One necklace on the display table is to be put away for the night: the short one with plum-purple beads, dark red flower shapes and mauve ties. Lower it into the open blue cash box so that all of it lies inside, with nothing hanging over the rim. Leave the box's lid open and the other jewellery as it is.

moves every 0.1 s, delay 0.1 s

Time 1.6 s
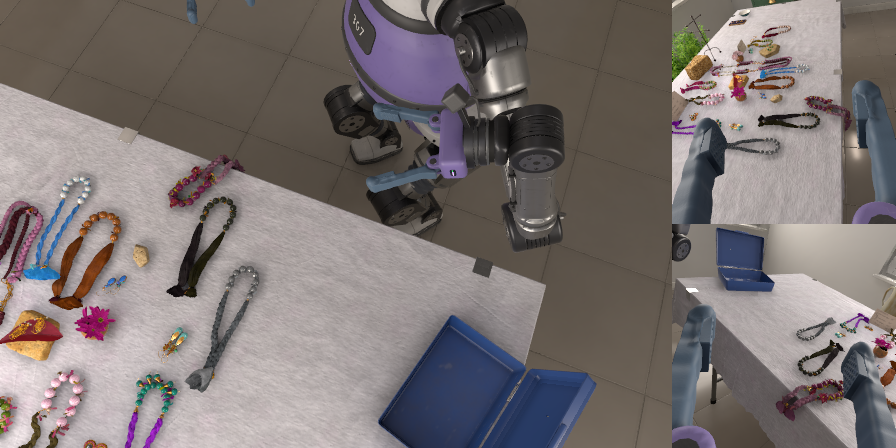C568 R444701442536507407407500464100e465748540 L510668348405529512511495599100e586728342

hold
L497505500501500499500
L493513499503500497500
L487523498505499495500
L481532497506498493500
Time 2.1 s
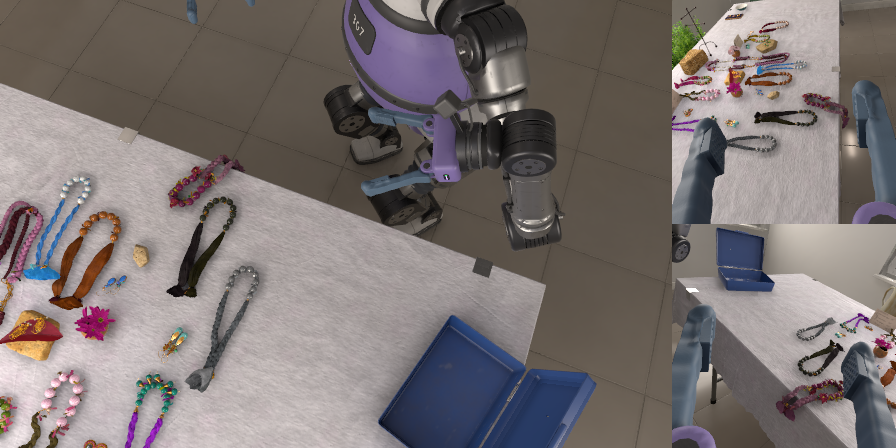C568 R444701442536507407407500464100e465748540 L507674347406533513510490599100e587731344

L474538497507497492500
L469541498508496492500
L465540500508495492500
L462537502507494493500
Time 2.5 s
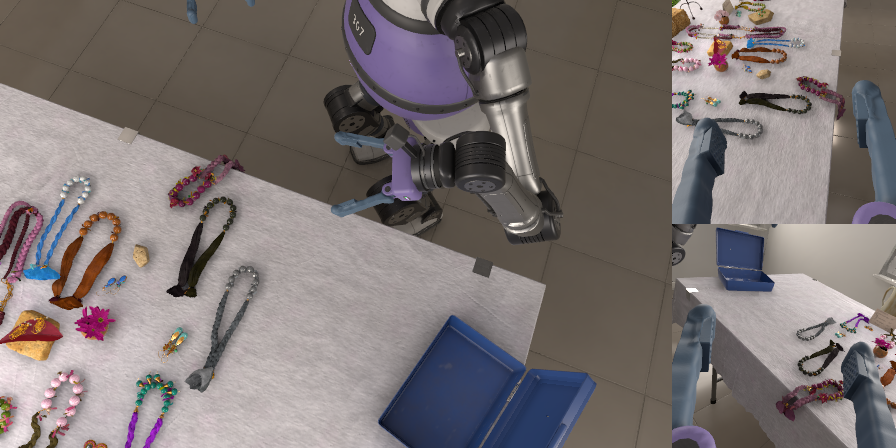C568 R444701442536507407407500464100e465748540 L495689347410541513504479598100e589733347

L460534504506493493500
L458531506505492494500
L457529508504491495500
L456527511503491496500e476485482
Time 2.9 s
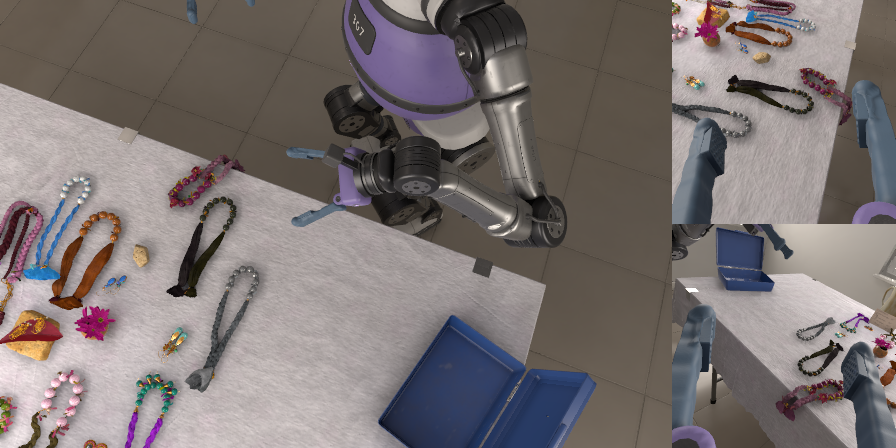C568 R444701442535507407407500464100e465748540 L474706350414551506489470595100e585727341

L456525513502490496500e463495487
L456524514501489496500e451508495
L457524516500489497500e445519506
L457525518499489497500
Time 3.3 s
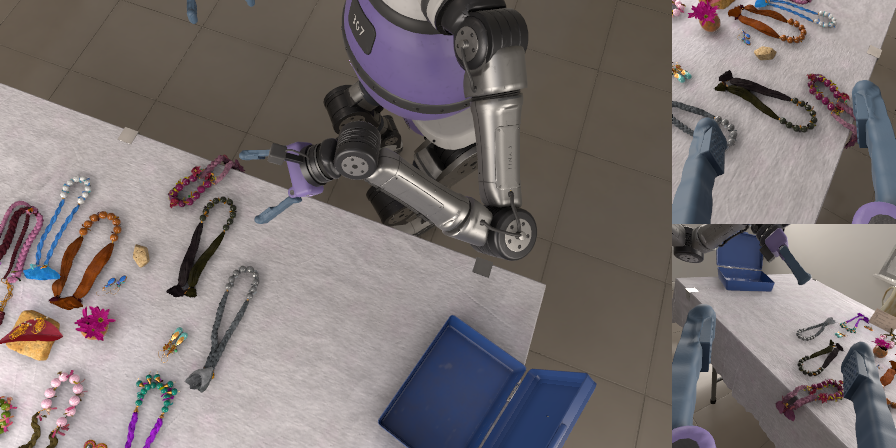C568 R444701442536507407407500464100e465748540 L455718356417556494473470591100e565729339

L458525520497488496500
L460526522496487496500
L466523521496488497500
L473519518496491497500e465499511
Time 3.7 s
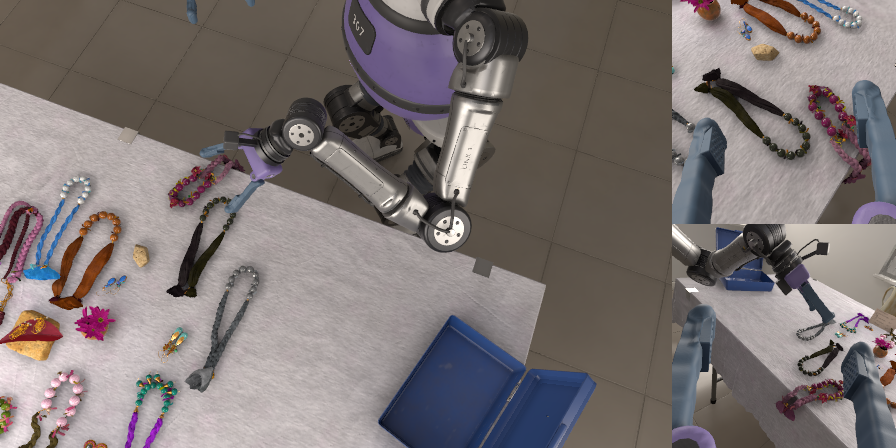C568 R444701442536507407407500464100e465748540 L438729365424560477455476586100e542738349

L477517516496492497500e471472487
L479518514496492497500e469454477
L480520514495491497500e463451484
L479522514495490496500e458459498
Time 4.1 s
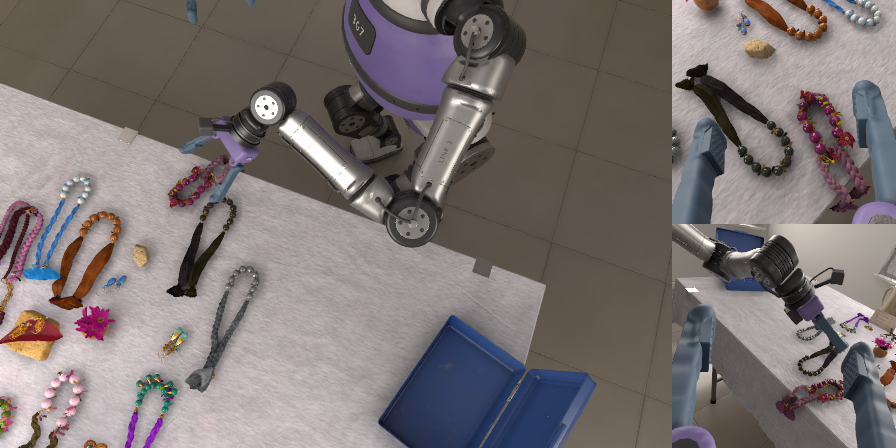C568 R444701442535507407407500464100e465749540 L428738373430561462443485581100e527722344

L479522515494490496500e456470512
L480522516493491495500e459481521
L483520515494492495500e465488524
L488515511495494497500e474490520
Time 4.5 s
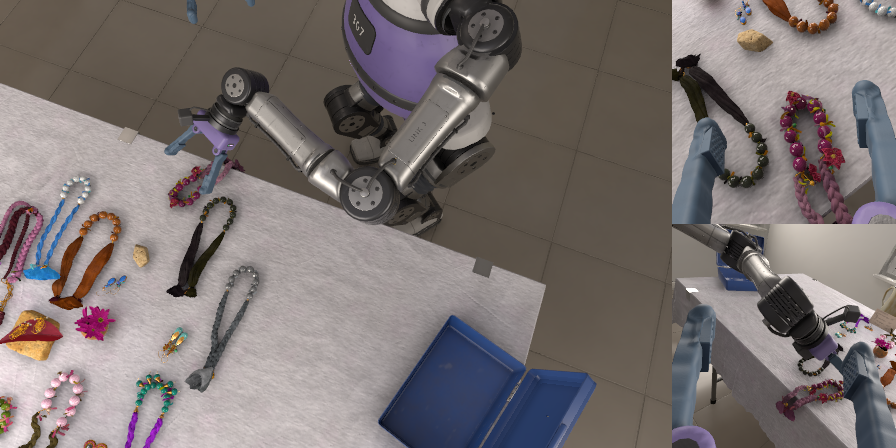C568 R444701442536507407407500464100e465748540 L419747379441561447431497572100e509712352

L493509507497496498500e484492512
Le493496505
L500501501
hold
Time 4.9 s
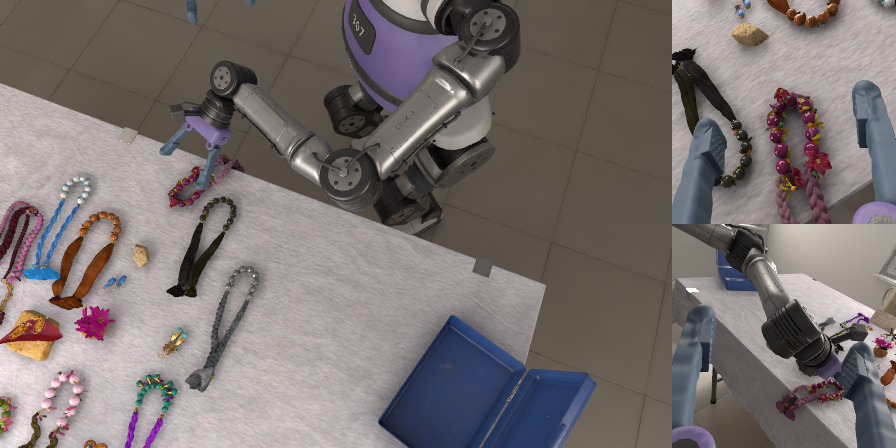C568 R444701442536507407407500464100e465748540 L417750381444560443428500570100e504710355

hold
L492502500500500500460e494493503
L484506499500500500460e489486506
L482515499500500500460e487488510
L485524500500500500460e489493511
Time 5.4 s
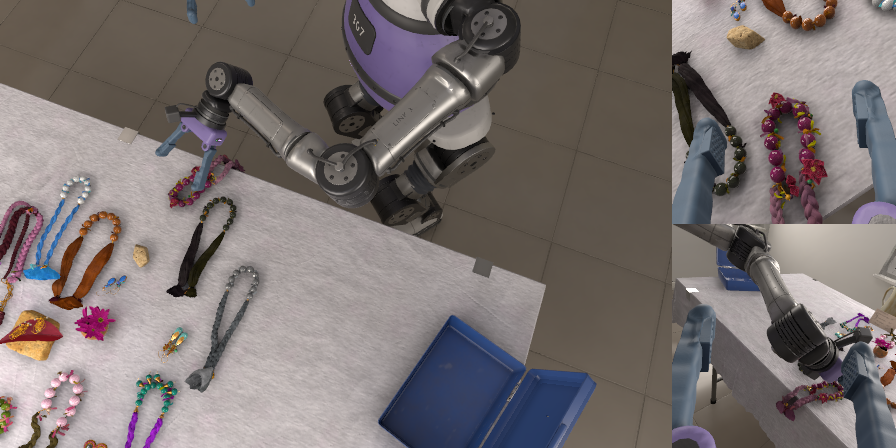C568 R444701442536507407407500464100e465748540 L413752381444560443428500570086e500706358

L491527500500500500460e491495510
L496525500500500500477e494496507
L499522501e495497506
L500518500e495496505
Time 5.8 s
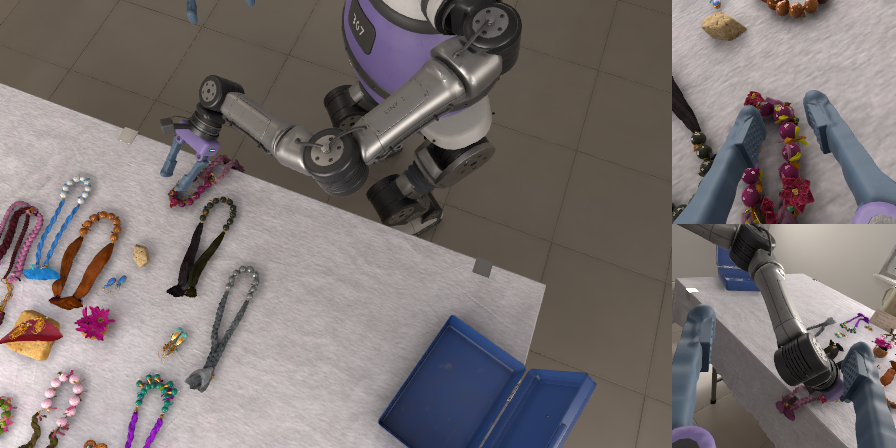C568 R444701442536507407407500464100e465748540 L409762381444560442428500570033e497705362

L500511500e497496503
L500506500501501500467e497496502
L500504500e496493502
L500503501500500500500e497495502
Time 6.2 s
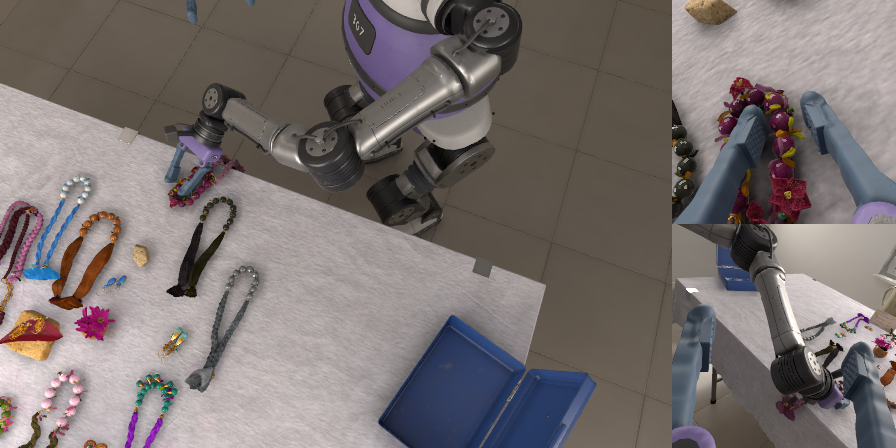C568 R444701442536507407407500464100e465748540 L409768381444560443429500570019e495702363

L500503501
hold
hold
L500496501
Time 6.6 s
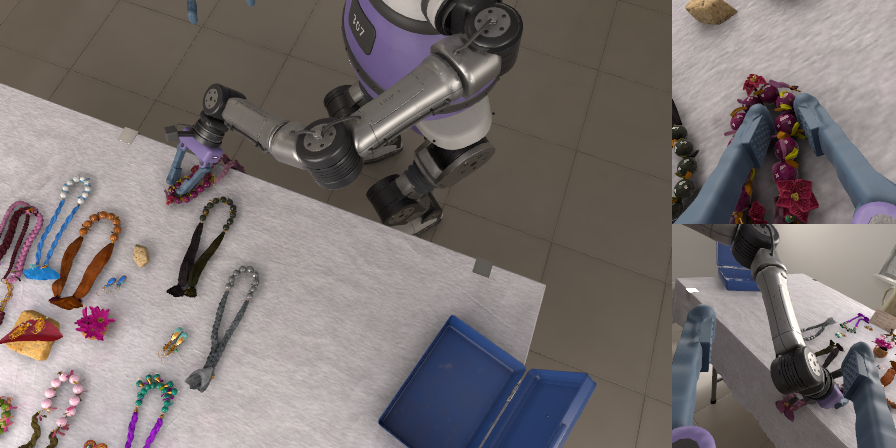C568 R444701442536507407407500464100e465749540 L409768381444560443428500570018e495701364

L501488501
L502475500
L503466499
L504459497500499499500
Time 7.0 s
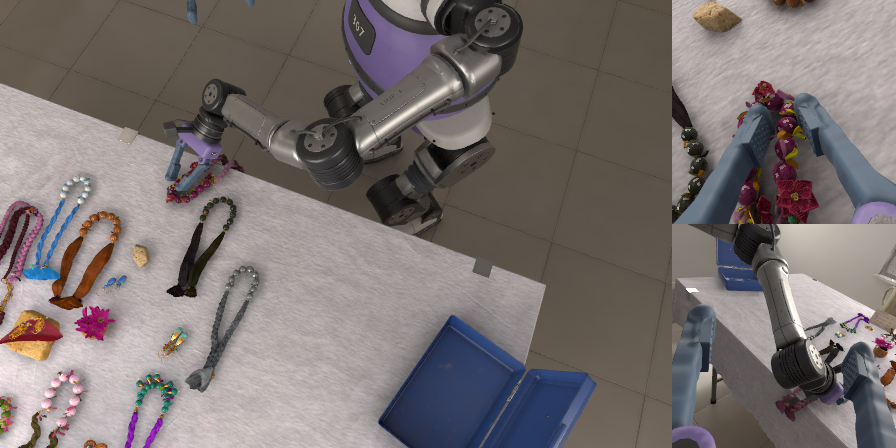C568 R444701442536507407407500464100e465749540 L410762381444560443429500570018e495699362

L507453493500498499500e505471487
L510452487500497500500
L510465486500497500500
L505485493
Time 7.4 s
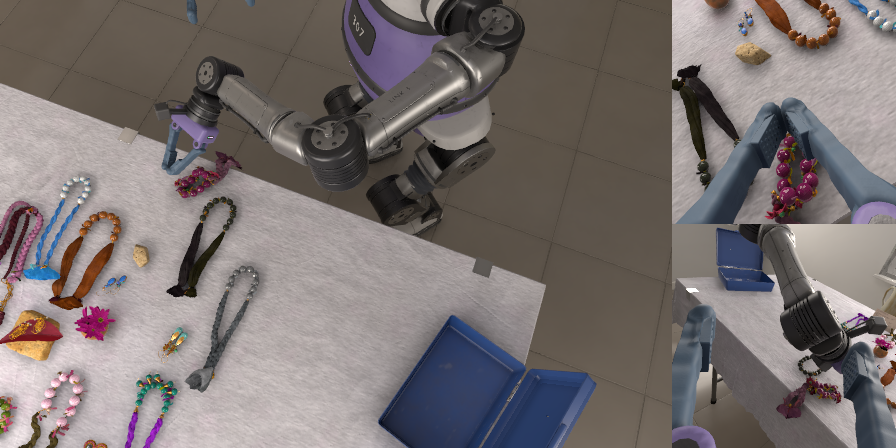C568 R444701442536507407407500464100e464749540 L413742378445560442427500568000e498687356

hold
hold
L500500500500500500500
L501500500500501500540
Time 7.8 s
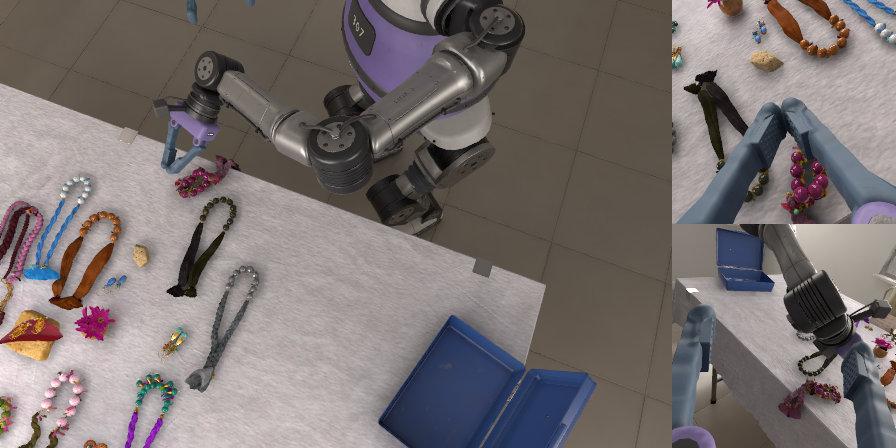C568 R444701442536507407407500464100e464749540 L414738376446560441426500567000e499685354

L502503502500503500540
L502506504500506500540
L504509506500511500540
L505512507500514500540
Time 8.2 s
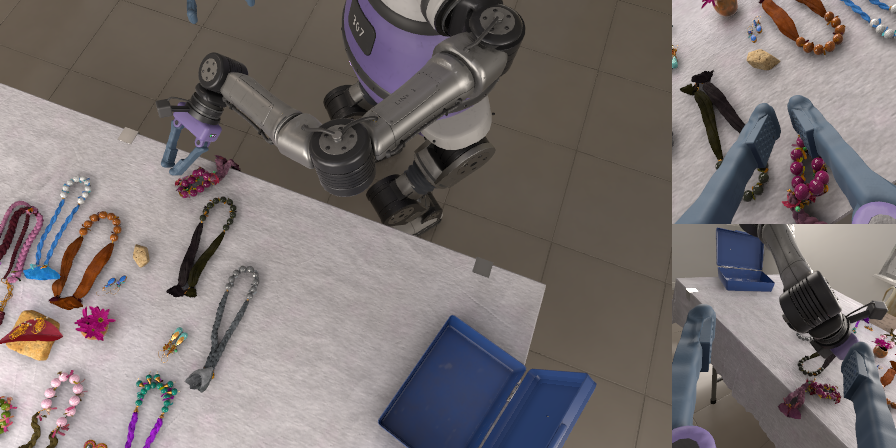C568 R444701442536507407407500464100e464749540 L415740377442560445431500572034e502686351

L506515508500516500540
L506516509500517500540
L505514508500515500519
L504511506500512500500
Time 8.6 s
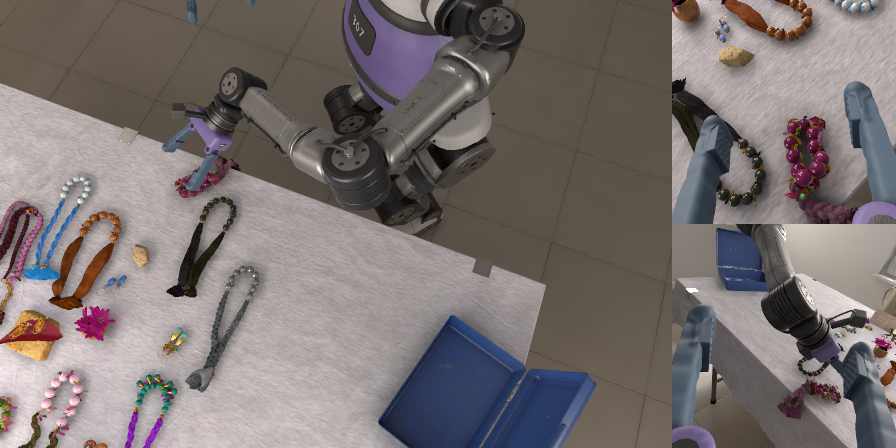C568 R444701442536507407407500464100e464749540 L418746381431560461451500587099e508688346

L503508504500509500500
L502506503500506500500e505500496
Le502498498
hold
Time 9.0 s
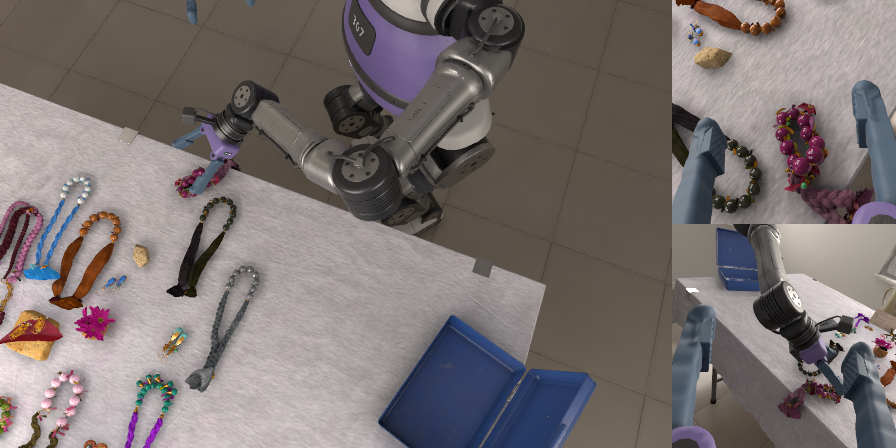C568 R444701442536507407407500464100e464749540 L419750382426560469462500592100e510688344

hold
hold
L499504501503499494460
L497509502506498488460
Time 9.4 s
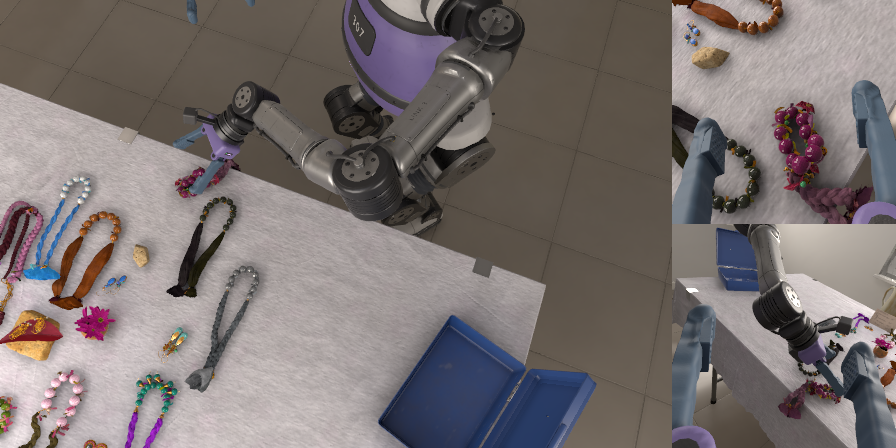C568 R444701442536507407407500464100e464749540 L419750382427561469461500592100e509688344

L495511505507498485460
L495513506507498484460
L495516506507498484464
L495517505507498486500e487500513
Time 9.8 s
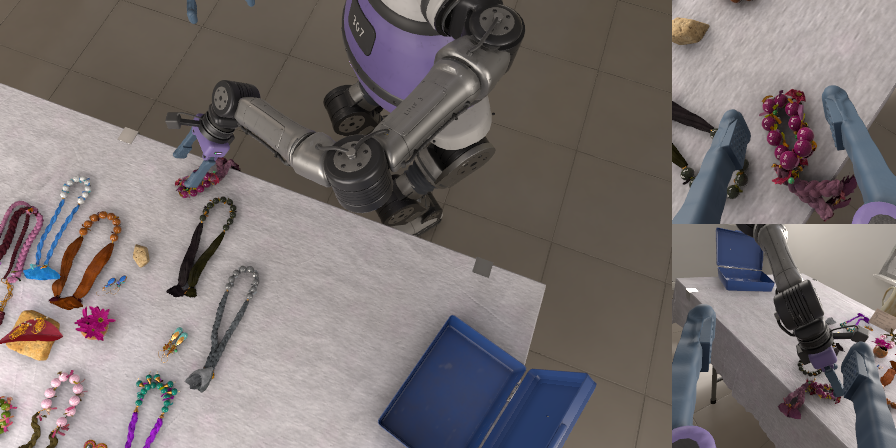C568 R444701442536507407407500464100e464749540 L417756385445579474458500591047e504687349

L496516503505499491500
L497514501502499496500
L499513501
L499511501
